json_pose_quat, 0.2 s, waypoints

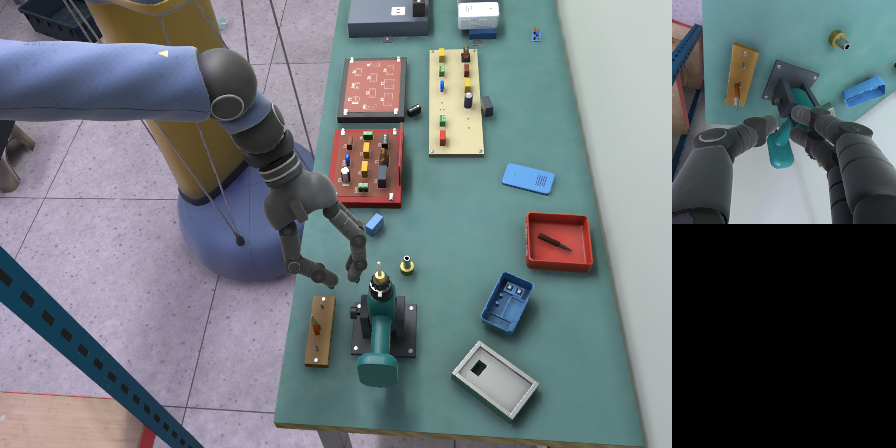R 779 -445 923, 53 -13 -83, 60 75 27, 15, tips 0 -19 176, 15 18 178, -15 18 178. Base. Camera 1122 -799 1712, -41 43 -80, 81 57 -10
{"arm": {"position": [0.779, -0.445, 0.923], "rotation": [0.285, 0.351, 0.891, 0.038], "gripper": 0.015, "thumb": [0.000, -0.019, 0.176], "index": [0.015, 0.018, 0.178], "middle": [-0.015, 0.018, 0.178]}, "base": [0.000, 0.000, 0.000]}

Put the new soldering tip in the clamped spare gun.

{"arm": {"position": [0.767, -0.485, 0.903], "rotation": [0.288, 0.351, 0.890, 0.041], "index": [0.015, 0.017, 0.178]}}
